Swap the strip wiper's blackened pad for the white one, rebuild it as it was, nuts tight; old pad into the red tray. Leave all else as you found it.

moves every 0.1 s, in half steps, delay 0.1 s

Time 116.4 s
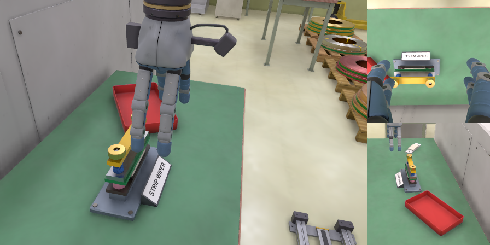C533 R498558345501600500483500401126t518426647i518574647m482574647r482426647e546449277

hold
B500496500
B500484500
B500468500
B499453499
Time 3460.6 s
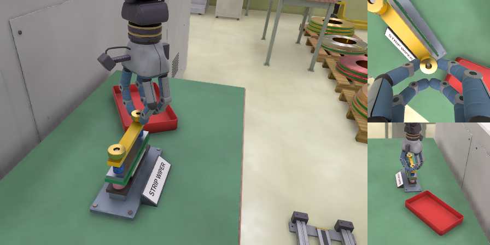C533 R486576379500600500419500559024t519481646i518520646m482507642r482494642e538457325

R483500508502380500500i501486495
R482500500502382500500t499509497i501488496m500501500r500499500
R482498498502382502500t499508498i501489497m500502501r500498501
R481498496500380502500t499507498i501491498m500503501r500497502
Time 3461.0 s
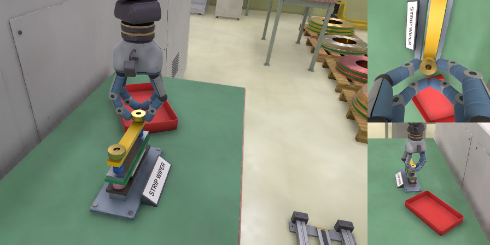C533 R482576380500600500402500480024t519480647i518520646m482508643r482493642e537458326

R483500492500380500500t499506498i501492498m500503501r500496502
R485500490502380500500i501493498
R490500485502382500500t499505498i501495498m500504501r500496501
R492498483502382502500i501494498
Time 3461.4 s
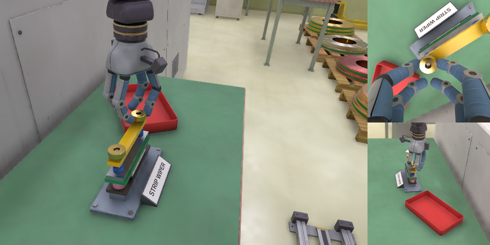C533 R480576378500600500449500414025t519479647i518520647m482511644r482489644e535458325

R496500482500382500500t500508497i501492497m500501500r500500499
R500500482500382500500t500510497i501488496m500495499r500505498
R500500484500394500500t500513496i501485495m500491497r500509497
R504500485500414502500i501484495r500508497
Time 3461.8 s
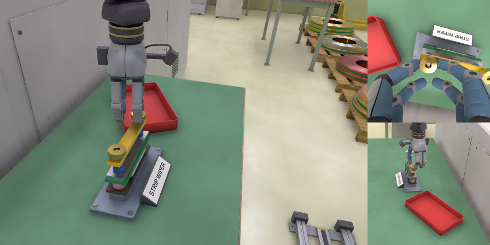C533 R479576375500600500528500404025t519480647i518520646m482511644r482490643e536457323

R503500492500444500500i501484495
R501500494500474500500t499511497i501487496m500499500r500501500
Rt499509497i502490497m500502501r500498501
Rt499507498i502493498m500504502r500496502
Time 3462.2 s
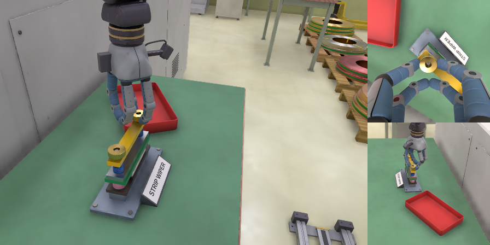C533 R480576373500600500558500418024t519479647i518520646m482507643r482493643e536457322

R500500500500500500500t499506498i502495499m500506502r500494502
R500500500500502500500t500503499i501497499m500502500r500498500
R500500502500508500500t501500500i500499500m500497499r500503499
R498500502500520500500i500500499m500497499r500503499
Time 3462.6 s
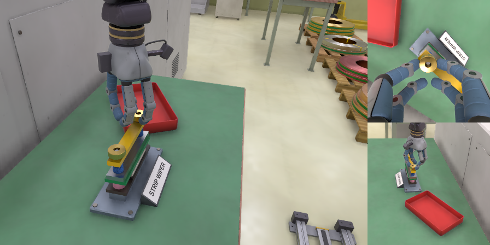C533 R480576373500600500557500418025t519479647i518520647m482511644r482489644e536457322

R496500504500536500500t500499500i500501500
R497500508500560500500m500501500r500499500
R498502514500588500500t500499500i500501500
R500502516498608500500t500496499i500505500m500506500r500494500
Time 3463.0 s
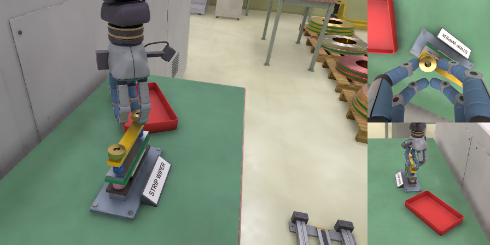C533 R479576374500600500528500404029t519477647i518522647m482509643r482492643e535457323

R500500518498616500500t499493499i500508500m500514502r500485502
R504498518498618500500t499495500m500516503r500484503
R508500517500618498500t499498500i500503500r500487503
R512502515500618498500m500508502r500492502
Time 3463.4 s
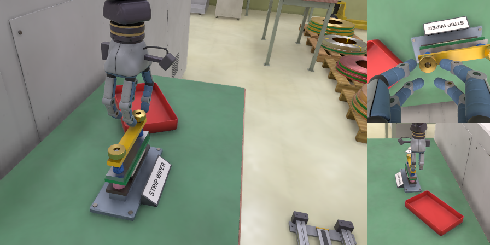C533 R479576378500600500450500413041t519471647i518528647m482522646r482478645e535458325

R513502511500618500500
R517500508498618502500m500502500
R519498504498618500500m500501500
R518500502498618500500r500499500
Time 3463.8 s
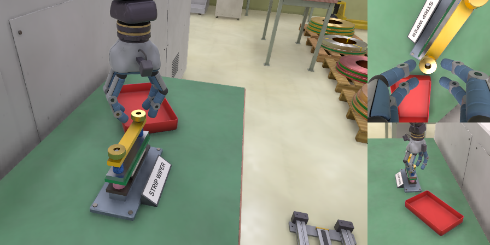C533 R482576380500600500405500468041t518471647i518528647m482527647r482473647e537458326

R516500498500618498500
R515500494500618500500
R515500490500618500500
R515500486498618500500
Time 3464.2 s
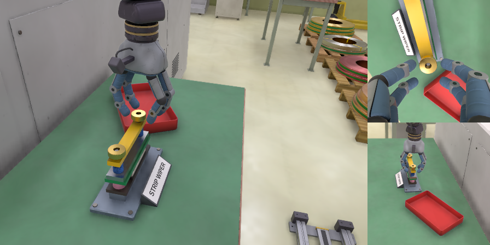C533 R486576379500600500418500557041t518471647i518528647m482527647r482472647e539456325

R510500485498618500500
R507500487498594500500
R503500494500550500500
hold
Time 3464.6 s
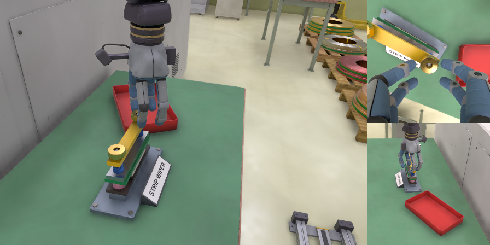C533 R488576377500600500476500597041t518471647i518528647m482527647r482472647e540455323

hold
hold
Rt500504500i500497500m500496500r500504500
Rt500507500i500493500m500495500r500505500
Rt500505500m500495500r500505500
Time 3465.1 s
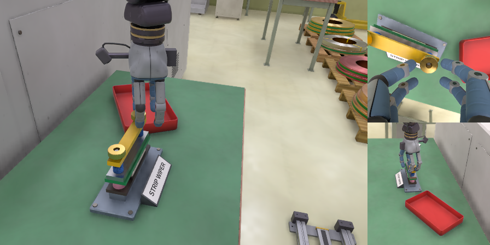C533 R488576377500600500478500597040t518472647i518528647m482527647r482473647e540455323

Rt500505500m500495500r500505500
Rt500505500i500495500m500495500r500505500
Rt500502499i500497499m500498499r500502499
Rt500505498i500492498m500493498r500507498
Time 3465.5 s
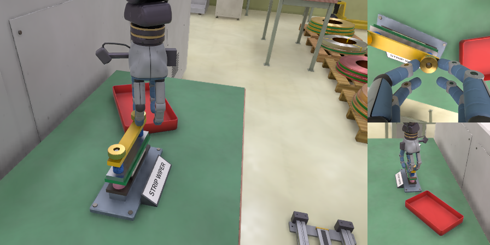C533 R488576377500600500478500597027t518479647i518522647m482521647r482479647e540455323

Rt500509496i500486495m500488495r500512495
Rt500511496i500483494m500486495r500514495
Rr500510496
R498500500500494500500t500512496i500482494m500493498r500506498
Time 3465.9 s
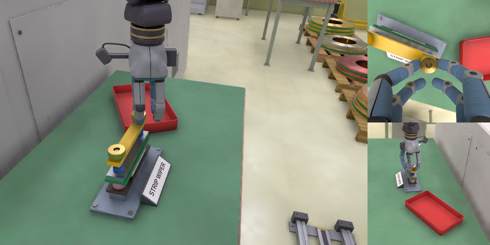C533 R488576377500600500478500597024t518480646i518521646m482508642r482491642e540455323

R498500502500486500500m500497499
R498500504500470500500
R497498506500450500500
R493498509500426500500
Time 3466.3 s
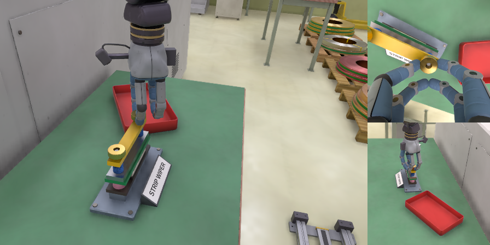C533 R487576377500600500464500593024t519480646i518521646m482506642r482493642e540456324

R491500511500408500500
R489500511502398500500
R487500510502394500500
R487500508502392500500
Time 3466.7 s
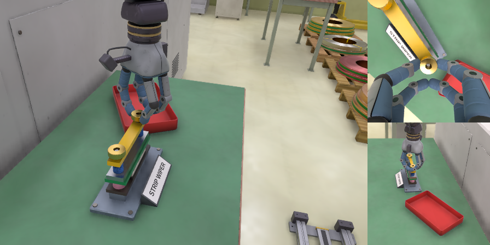C533 R485576379500600500415500553023t519481646i518520646m482506642r482493642e538457325

R487500508500392500500t499510497i500485495m500499500r500501500
R485498506500392502500
R484500502500392502500i501486495m500500501
R484500498502392502500t499510497i501487496r500500501
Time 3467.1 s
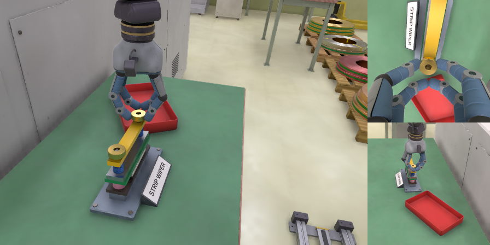C533 R482576380500600500402500481024t519480647i518520646m482507642r482493642e537458326

R485500492502392500500t499509497i501488496m500502501r500499501
R485498492502392500500t499508498i501490497m500503501r500497501
R487500489502392500500t499507498i501492497m500504501r500496501
R492500487502392502500t499505498i501494498m500505501r500494501
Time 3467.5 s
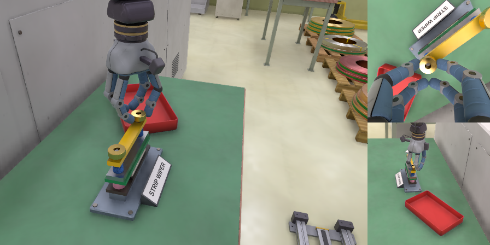C533 R480576379500600500434500425024t519480647i518520647m482508643r482492643e535458325

R492500485500394502500i502494498m500504501r500496501
R498500482500394500500t499506498i502494498
R500500482500392500500t499509497i502489496m500497499r500503499
R504498483500402500500t499513496i502485495m500492497r500508497
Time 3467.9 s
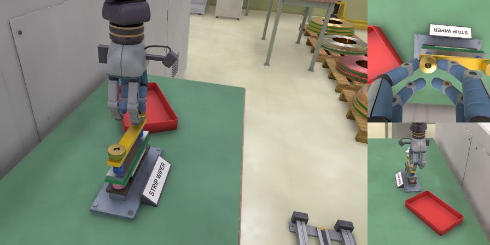C533 R479576375500600500511500401025t519479647i518520646m482513644r482487644e535458323

R505500487500420500500t499514495i502484494m500491496r500509496
R503500492500446500500i502484494
R502500496500474500500t500513496i502485495m500498499r500503499
Rt500512496i502486495m500499500r500501500
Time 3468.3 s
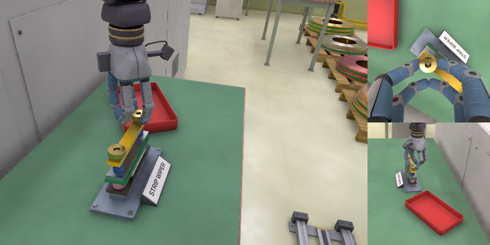C533 R479576373500600500555500417024t518480647i518519646m482506642r482493641e536457322

Rt500511496i502486495
Ri502487496m500500501r500500501
R500500500500504500500t500505498i501493498m500499500
R500500502500508500500t499500500i500499500m500500499r500500499
R498500502500520500500t500499500i500501500m500500499r500500499
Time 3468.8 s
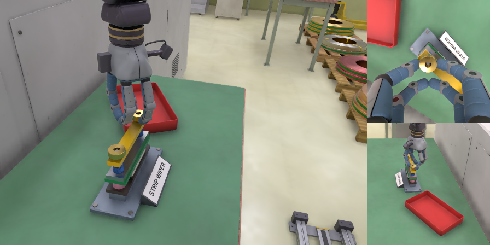C533 R479576373500600500556500417025t519479647i518520646m482507643r482492643e536457322

R498500504500534500500m500501499r500499499
R497500508500558500500i500501500m500501500
R498500514500588500500t500499500i500501500m500502500r500498500
R498500516500608500500t500496500i500505500m500506501r500494501
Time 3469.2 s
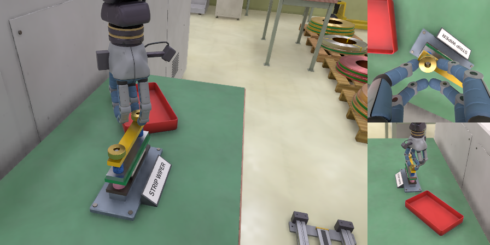C533 R479576374500600500529500404028t519477647i518522646m482508642r482492642e535457323

R500500518498614500500t500492499i500508500m500515503r500486503
R504500518498616500500t500495500i500506500m500516504r500485504
R508500515498616500500i500503500m500514503r500487503
R512500513500616500500t500501500m500508502r500492502
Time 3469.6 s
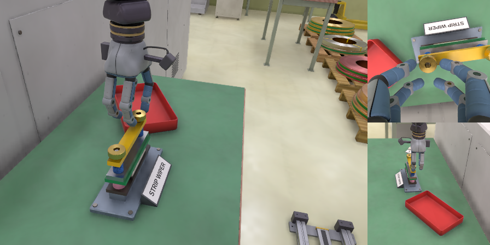C533 R479576378500600500460500408041t519471647i518527646m482519644r482481644e535458325

R514500513500616500500
R515500508500616498500m500502501r500497501
R517500504498616500500m500502501
R518502502498616500500
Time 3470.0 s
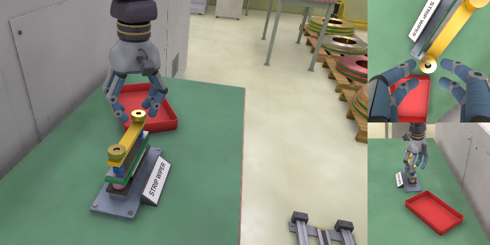C533 R482576380500600500403500476040t519472647i518528646m482527646r482473646e537458326

R518500500498616500500m500501500
R515500494500616498500
R515500490500616500500
R513502488500616500500
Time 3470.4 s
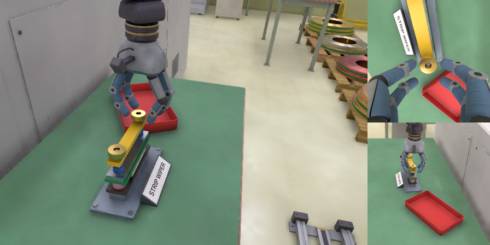C533 R486576379500600500416500554040t519472647i518528646m482528647r482472647e539457325

R511500487498616500500
R508500483498616500500
R504500483498616500500
R500500484500616500500
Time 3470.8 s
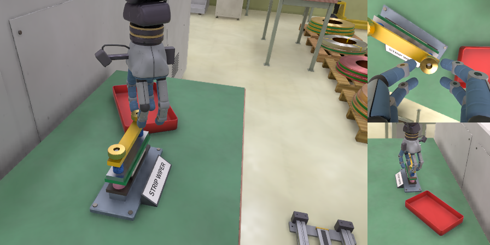C533 R488576376500600500481500598040t519472647i518528646m482528647r482472647e540455323

R496500482500616498500
R494500483498616500500
R490500485498616500500
R488500487498616500500
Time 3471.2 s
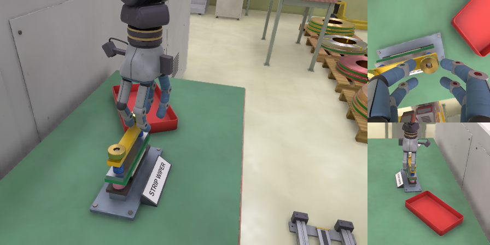C533 R487576373500600500558500581040t519472647i518528646m482528647r482472647e540455321

R485500490500616500500
R483500494500616500500
R482500498500616500500
R482502500498616500500
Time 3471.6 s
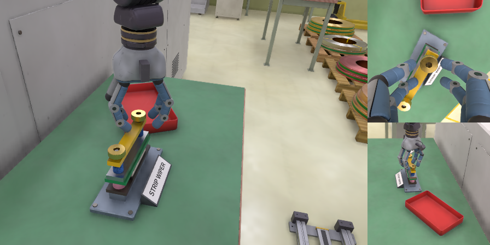C533 R484576371500600500599500514040t519472647i518528646m482528647r482472647e538455321

R484500504498616500500
R488500503498592500500
R494500503500548500500
hold
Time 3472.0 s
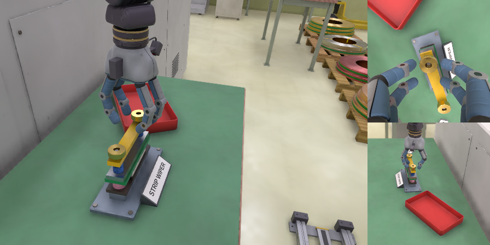C533 R481576372500600500587500450040t519472647i518528646m482528647r482472647e537456321

hold
R500500500
Rt500503500i500497500m500497500r500503500
Rt500507500i500493500m500493500r500505500
Rt500505500i500494500m500495500
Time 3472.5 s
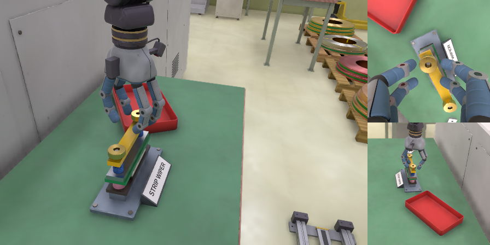C533 R481576372500600500583501445038t519473647i518527646m482527647r482473647e537456321

Rt500505500i500495500m500495500r500505500
Rt500505500i500495500m500495500r500505500
Rr500505500
Rt500503499i500495499m500495499r500505499
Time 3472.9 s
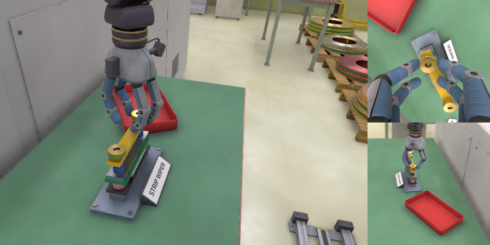C533 R481576372500600500584501445027t519479647i518522647m482521647r482479647e537456321

Rt500507497i500488496m500491496r500509496
Rt500511495i500483493m500486494r500513494
hold
R500500500500496500500t500513496i500483494m500491497r500508497
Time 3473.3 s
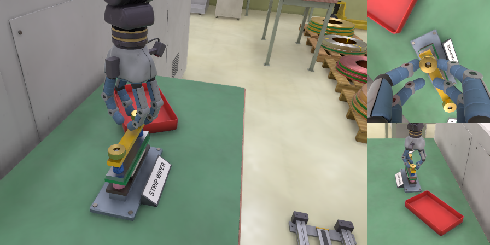C533 R481576372500600500584501445024t519480646i518520646m482510642r482490642e537456321

R502500500500486500500m500496499
R504500498500470500500r500503500
R508498497500450500500i500483494
R512500497500426500500
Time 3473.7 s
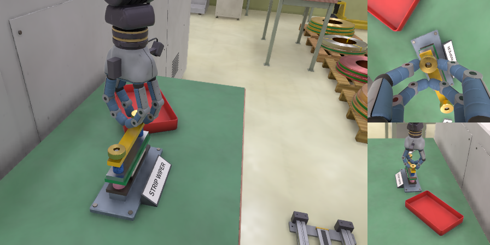C533 R481576372500600500591500458024t519480646i518520646m482506642r482493642e537456321

R514500498500402500500t499511496i500485495m500499500r500501500
R516500500502388500500t499510497i500486496m500501501r500499501
R518500502502382500500t499509497i500487496m500502501r500498501
R517498506502380500500t499508498i500488497m500502501r500497501
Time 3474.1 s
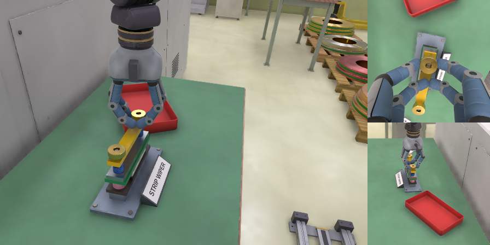C533 R484576371500600500597500524024t519480647i518520646m482507643r482492643e539455321

R513500511500380500500t499507498i500489497m500503501r500497501
R512500515500382500500t499506498i500490497m500504501r500496501
R508500517500382500500t499504498i500491497m500504501r500496501
R506500515502380500500i501492497m500504501r500496501
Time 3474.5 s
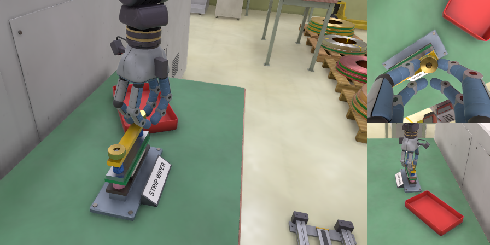C533 R487576374500600500548500588025t519480647i518521647m482510644r482489644e540455322

R502500518502380502500t500506498i501490497m500501500r500499500
R500500516500382500500t500509497i500486495m500496498r500505498
R496500517500382500500t500510497i500484495m500494498r500506498
R492500515502380500500m500494498r500506498
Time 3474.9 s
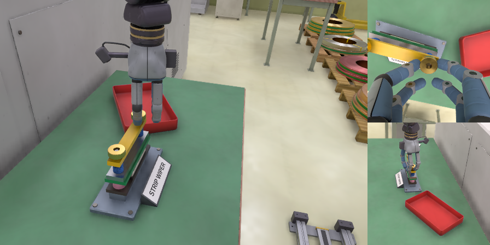C533 R487576377500600500468500595025t519480646i518521647m482511643r482489643e540456324

R492500515502380500500t499511496i500483494m500495498r500505498
R487500512500382500500m500497499r500503499
R483500506500382500500t499509497i501485495m500500501r500500501
R483498506502380502500t499508497i501487496m500502501r500498501
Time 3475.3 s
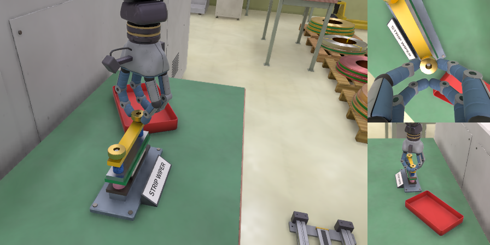C533 R485576379500600500409500541024t519480646i518520646m482507642r482493642e538457325

R482498502502380500500t499506498i501490497m500504502r500496502
R482498500502380500500i501491497
R481500496502380500500i501491497m500503501r500497501
R485500490500382502500t499506498i501493498m500504501r500496501
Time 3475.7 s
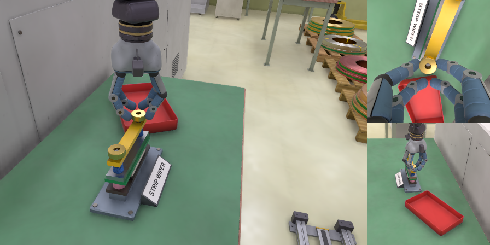C533 R482576380500600500408500460024t519479647i518520647m482510644r482489644e536458326

R487500489500382502500t499507498i501492497m500501500r500499500
R490500485500382500500i501492498m500501500r500499500
R492500483502380500500t499509497i501489496m500497499r500503499
R496500482502380500500t500510497i501487496m500496498r500504498
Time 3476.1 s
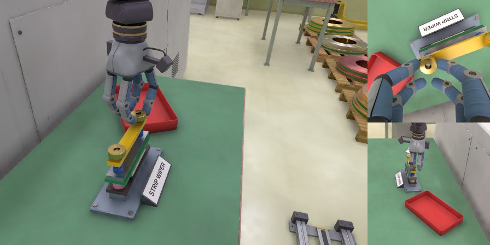C533 R479576377500600500467500405025t519479647i518520646m482512644r482488644e535458324

R500500482502382502500i501487495m500495498r500505498
R500500484500394502500t499512496i501486495m500495498r500505498
R505498487500416500500t499510497i501488496m500499500r500501500
R503500492500444500500i501487496
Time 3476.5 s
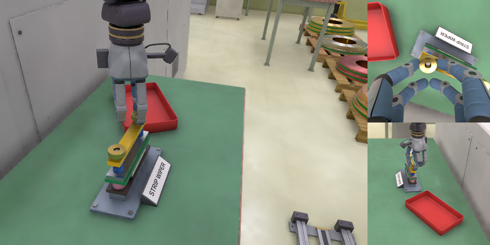C533 R479576374500600500536500407024t519479647i518520646m482508642r482492642e536457323

Ri501487495
R500500498500492500500i501488496m500501500r500499500
Rt500509497i501490497m500502501r500498501
Rt500508497i501491497m500503501r500497501
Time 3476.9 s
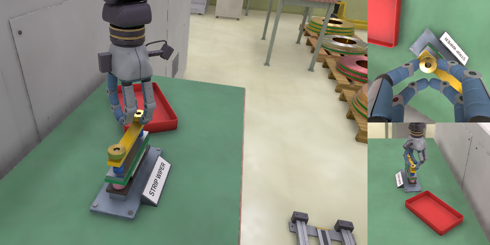C533 R480576373500600500558500418024t519479647i518519646m482508643r482492643e536457322

R500500500500504500500t500504499i501495499m500501501r500499501
R500500500500508500500t499500500i500499500m500499499r500501499
R498500502500520500500i500501500m500499499r500501499
R496500504500534500500t500499500
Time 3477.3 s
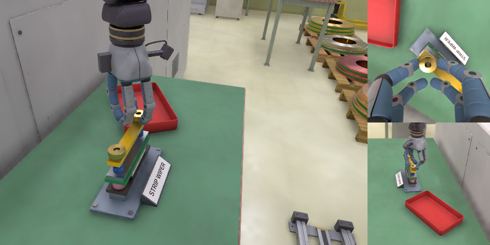C533 R480576373500600500555500416026t519478647i518520647m482509643r482491643e536457322

R497500508498560500500i500501500m500501500r500499500
R498500514498590500500t500499499i500501499m500502500r500498500
R500500518498610500500t500496500i500505500m500506501r500494501
R500500518500616498500t500493500i500508500m500514503r500486503
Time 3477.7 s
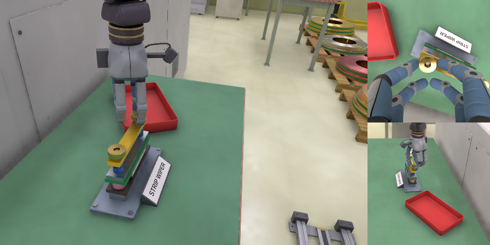C533 R479576375500600500509500400029t519477647i518522646m482510643r482490643e535458324

R504500516500618498500t500495500m500515503r500485503
R508502515500618500500t500498500i500503501m500513503r500487503
R512500515500618500500i500501500
R514500513498618500500m500504501r500496501
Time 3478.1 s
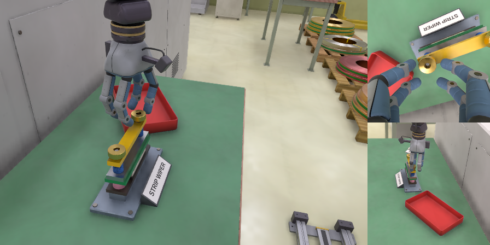C533 R480576379500600500433500426041t519471647i518529647m482525646r482475646e536458325

R515500508498618500500
R519500504500618500500
R518500500500618500500m500501500
R518500498498618500500
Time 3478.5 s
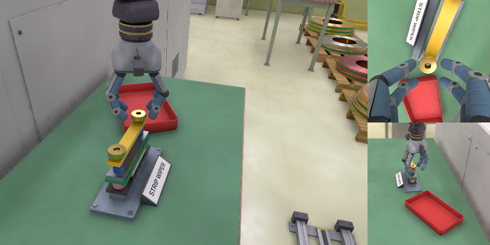C533 R483576380500600500400500499041t519472647i518528647m482527646r482473647e537458325

R515500494498618500500
R515500490498616500500
R513500486500616500500
R511500487500618500500
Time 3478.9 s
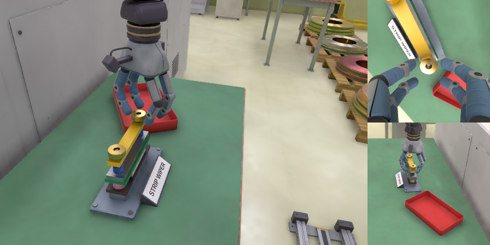C533 R486576379499600500431500573041t519472647i518528646m482528646r482473647e539456324

R507502487498594498500
R503500494498550500500
hold
hold
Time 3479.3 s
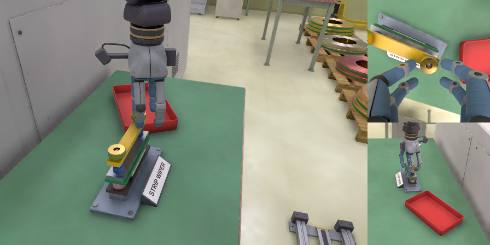C533 R488576377500600500478500597041t519472647i518528646m482528646r482473647e540455323

hold
Rt500504500i500497500m500497500r500504500
Rt500506500i500493500m500495500r500505500
Rt500506500i500490500r500505500
Rt500506500i500495500m500495500r500505500
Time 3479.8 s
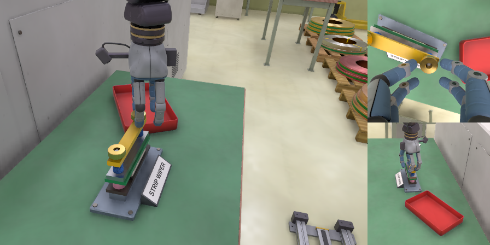C533 R488576377499600500477500597033t519476647i518525647m482525646r482476647e540455323

Rt500505500i500495500m500495500r500505500
Ri500501500m500495500
Rt500504499i500494499m500497499r500504499
Rt500508497i500487496m500492497r500509497
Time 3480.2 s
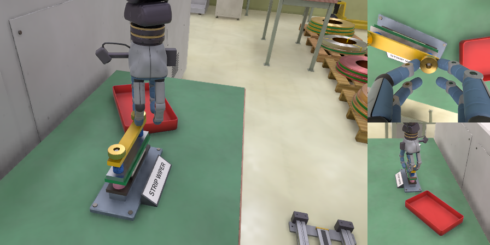C533 R488576377499600500477500597027t519480647i518523647m482519646r482481647e540455323

Rt500511495i500481493m500487494r500514494
Ri500483494m500489496r500511496
R500500500500494500500t500512496i500482494r500507498
R500500502500486500500i500483495
